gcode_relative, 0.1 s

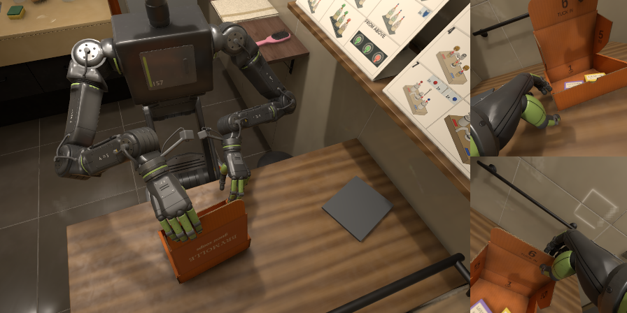R 608 -48 1088, 38 20 -90, 90 16 41, 26, tips 16 26 124, 21 66 125, 4 68 125, -13 68 122, -27 70 110. L 446 85 893, 37 -34 -86, -93 -20 -32, 56, tips 15 -11 124, 24 -82 126, 6 -83 125, -10 -40 66, -22 -40 59. Base. Camera 895 -55 1734, -56 20 -81, 30 95 3

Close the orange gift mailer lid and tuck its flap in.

T1 G91 G1 X0.0 Y0.0 Z0.0 A0.0 B0.0 C0.0 S20.5
T1 M100 (thumb) -0.5 2.3 -0.3
T1 M100 (index) 0.0 -3.2 0.1
T1 M100 (middle) -0.1 -3.3 0.0
T1 M100 (ring) 0.0 -3.0 0.0
T1 M100 (little) 0.0 -3.0 0.0
T2 G91 G1 X0.0 Y0.0 Z0.0 A0.0 B0.0 C0.0 S41.1
